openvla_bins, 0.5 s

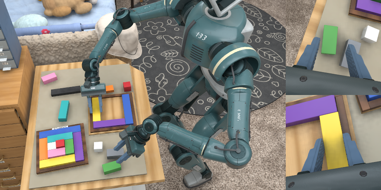R -216 69 1429, 9 98 18, -99 11 -9, 34. L -94 232 1203, -63 61 48, -23 -73 64, 47. Base. Camera 1163, 0 -66 -75

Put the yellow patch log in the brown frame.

128 127 128 128 128 128 106 128 128 128 128 128 128 109 128 128 128
